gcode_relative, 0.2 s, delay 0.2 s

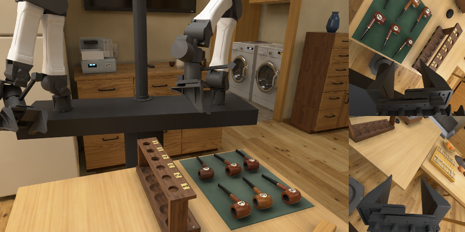R 300 -336 154, 76 35 -54, 59 -73 36, 75. L 312 167 188, 38 -8 -92, 71 -61 35, 65. Camera 1039 -77 447, -92 19 -35, 19 98 2

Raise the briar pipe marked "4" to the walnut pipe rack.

T2 G91 G1 X14.1 Y-5.1 Z-16.9 A-0.9 B2.6 C7.3 S58.8
